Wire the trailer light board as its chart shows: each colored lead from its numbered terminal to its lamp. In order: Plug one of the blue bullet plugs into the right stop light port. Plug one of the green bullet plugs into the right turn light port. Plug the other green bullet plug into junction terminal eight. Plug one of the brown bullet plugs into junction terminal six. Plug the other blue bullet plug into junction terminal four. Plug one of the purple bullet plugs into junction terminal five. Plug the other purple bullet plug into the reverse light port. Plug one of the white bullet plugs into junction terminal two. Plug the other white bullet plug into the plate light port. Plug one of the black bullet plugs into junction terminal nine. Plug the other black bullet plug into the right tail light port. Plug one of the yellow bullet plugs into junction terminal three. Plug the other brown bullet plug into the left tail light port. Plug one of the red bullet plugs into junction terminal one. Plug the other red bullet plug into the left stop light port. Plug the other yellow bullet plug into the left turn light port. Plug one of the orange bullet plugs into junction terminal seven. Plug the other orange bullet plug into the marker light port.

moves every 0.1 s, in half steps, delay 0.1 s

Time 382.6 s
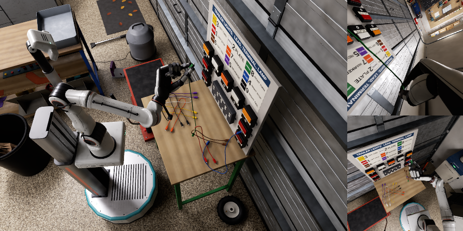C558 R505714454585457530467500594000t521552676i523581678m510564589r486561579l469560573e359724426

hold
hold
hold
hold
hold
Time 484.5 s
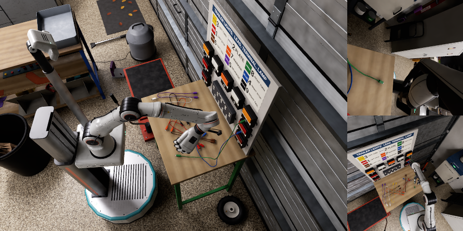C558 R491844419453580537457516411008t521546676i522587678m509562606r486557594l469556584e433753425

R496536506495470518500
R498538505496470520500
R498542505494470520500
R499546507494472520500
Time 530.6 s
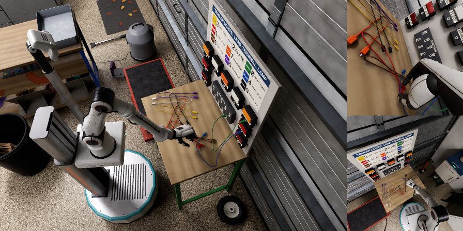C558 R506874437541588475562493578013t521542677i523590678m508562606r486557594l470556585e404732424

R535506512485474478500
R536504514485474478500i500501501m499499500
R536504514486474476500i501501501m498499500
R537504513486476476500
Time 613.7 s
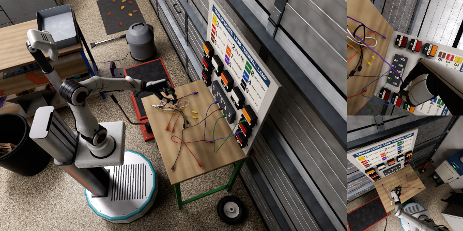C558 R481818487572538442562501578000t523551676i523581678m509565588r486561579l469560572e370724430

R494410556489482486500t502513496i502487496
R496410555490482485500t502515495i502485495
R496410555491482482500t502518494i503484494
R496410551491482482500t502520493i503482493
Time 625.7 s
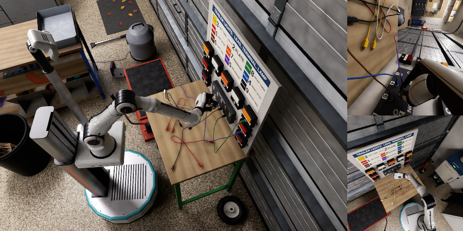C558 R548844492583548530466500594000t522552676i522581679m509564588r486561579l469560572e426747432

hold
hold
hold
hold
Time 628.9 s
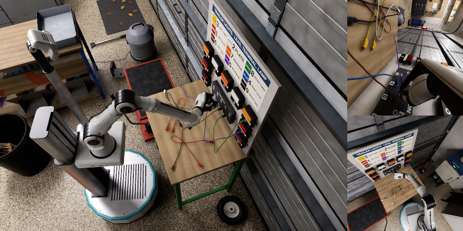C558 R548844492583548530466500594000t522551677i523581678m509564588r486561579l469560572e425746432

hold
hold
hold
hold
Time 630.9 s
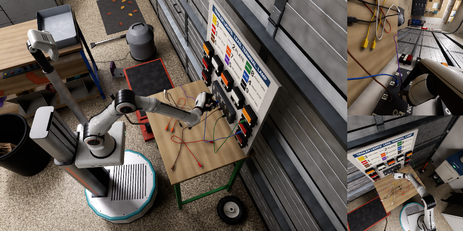C558 R548844492583548530466500594000t522551677i523581678m509564588r486561579l469560572e425746432

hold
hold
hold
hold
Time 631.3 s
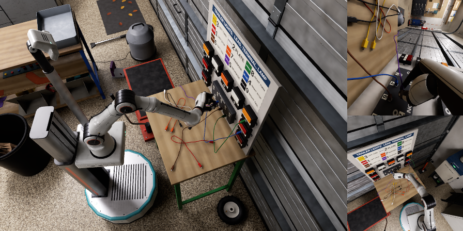C558 R548844492583548530466500594000t522551677i523581678m509564588r486561579l469560572e425746432

Rt500509497
hold
hold
hold
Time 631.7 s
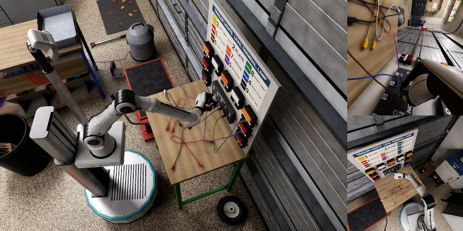C558 R548844492583548530466500594000t522552676i523581678m509564588r486561579l469560572e425746432

hold
hold
hold
hold
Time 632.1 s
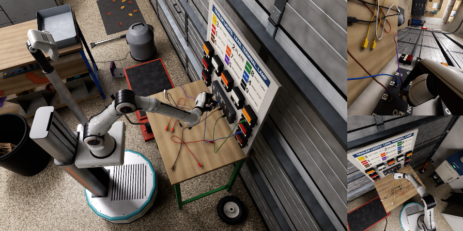C558 R548844492583548530466500594000t521552676i523581678m509564588r486561579l469560572e425746432

hold
hold
hold
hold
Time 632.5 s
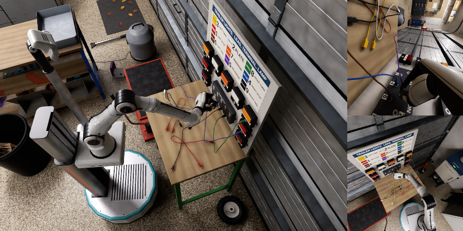C558 R548844492583548530466500594000t521552676i523581678m509564588r486561579l469560572e425746432

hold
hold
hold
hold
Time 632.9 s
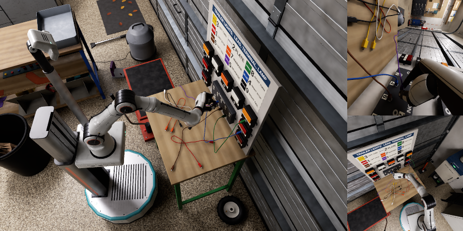C558 R548844492583548530466500594000t521552676i523581678m509564588r486561579l469560572e425746432

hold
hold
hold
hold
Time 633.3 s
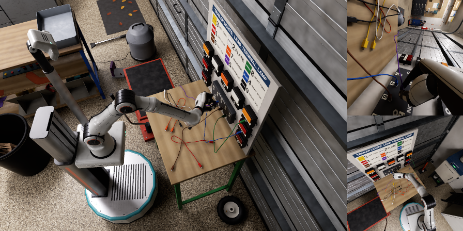C558 R548844492583548530466500594000t521552676i523581678m509564588r486561579l469560572e425746432

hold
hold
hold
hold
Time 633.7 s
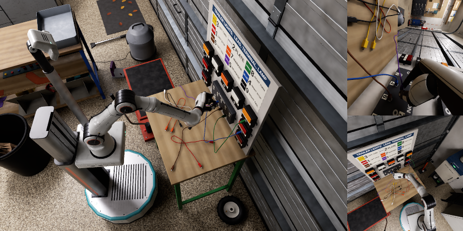C558 R548844492583548530466500594000t521552676i523581678m509564588r486561579l469560572e425746432

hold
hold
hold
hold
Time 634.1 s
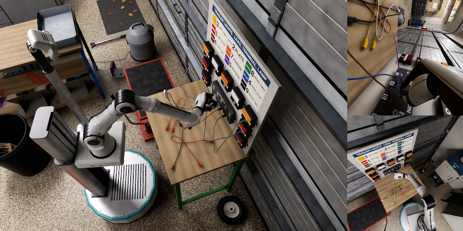C558 R548844492583548530466500594000t521552676i523581678m509564588r486561579l469560572e425746432

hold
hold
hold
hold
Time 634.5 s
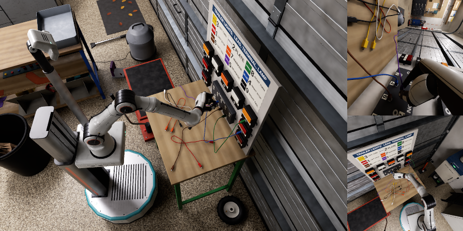C558 R548844492583548530466500594000t521552676i523581678m509564588r486561579l469560572e425746432

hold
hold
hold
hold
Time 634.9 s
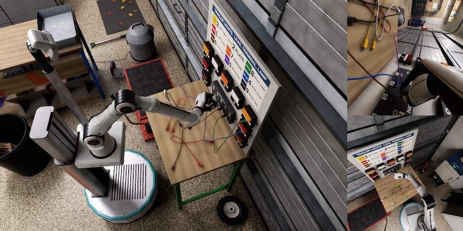C558 R548844492583548530466500594000t521552676i523581678m509564588r486561579l469560572e425746432

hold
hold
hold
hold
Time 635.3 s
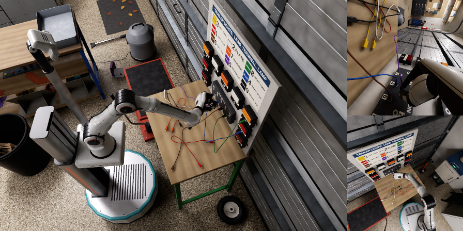C558 R548844492583548530466500594000t521552676i523581678m509564588r486561579l469560572e425746432

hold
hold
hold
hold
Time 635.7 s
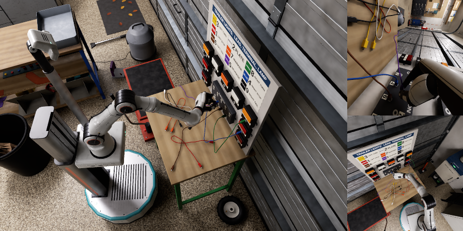C558 R548844492583548530466500594000t521552676i523581678m509564588r486561579l469560572e425746432

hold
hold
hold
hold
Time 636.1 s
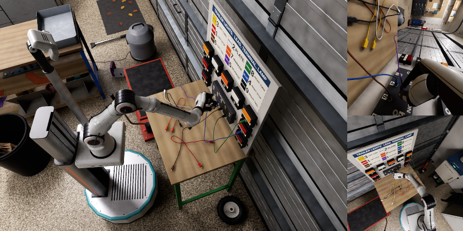C558 R548844492583548530466500594000t521552676i523581678m509564588r486561579l469560572e425746432

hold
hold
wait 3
Rt502509497
hold
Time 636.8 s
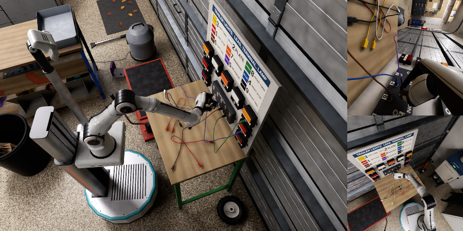C558 R548844492583548530466500594000t521552676i523581678m509564588r486561579l469560572e425746432

hold
hold
hold
hold
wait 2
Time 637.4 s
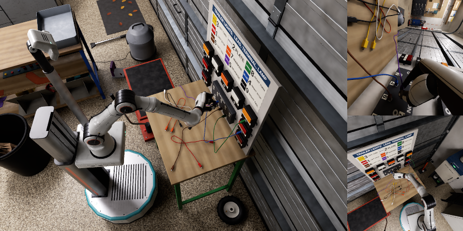C558 R548844492583548530466500594000t522551676i523581678m509564588r486561579l469560572e425746432

hold
hold
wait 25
Rt500509497
hold
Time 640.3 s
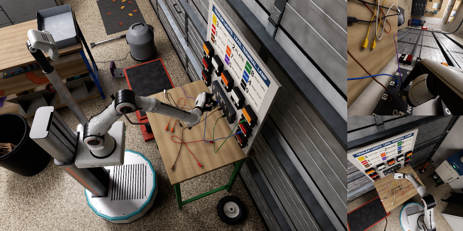C558 R548844492583548530466500594000t522552676i523581678m509564588r486561579l469560572e425746432

hold
hold
hold
hold
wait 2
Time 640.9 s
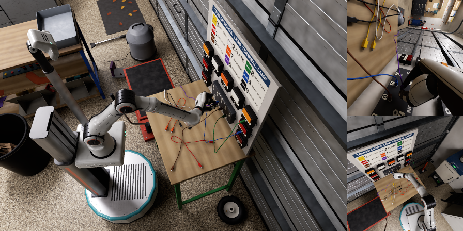C558 R548844492583548530466500594000t522552676i523581678m509564588r486561579l469560572e425746432

hold
hold
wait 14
R483490497
R468482498
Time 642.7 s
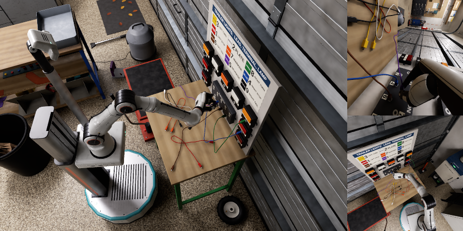C558 R547844492583548530466500594000t521552676i523581678m509564588r486561579l469560572e425746432

R453468500499500503500
R447458506498502505500t501509498
R450436515497504504500t501511497i502489496
R457418525499504498500t501513496i502486495
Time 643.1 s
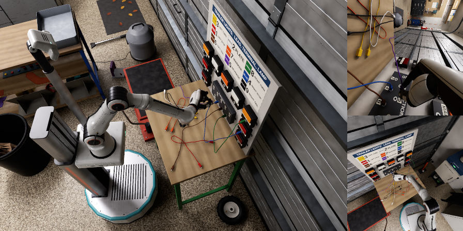C558 R538836493582550528467500595000t521551676i523581678m509564588r486561579l469560572e417740431

R467406534500504496500t502515495i503485495
R475406536502506495500t501509497i501491497
R481406538505508491500
R483406539505508487500
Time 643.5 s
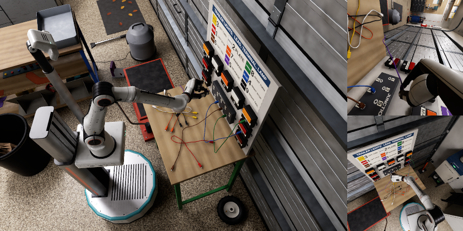C558 R531817500585546525472500596000t521552676i523581678m509564588r486561579l469560572e402731432

R482404540504508485500t501509498
R481406538504508485500t501511497i502489497
R481406538505508482500t501509498i501491498
R482406537505506482500
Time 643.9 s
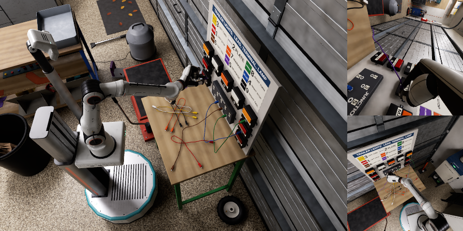C558 R528796509591536520478500598000t521552676i523581678m509564588r486561579l469560572e390727432

R485406534503506483500t501510497i501490496
R488402530503506483500t501509497i502491496
R487398524505506482500
R490398516505504482500t501511497i502489497
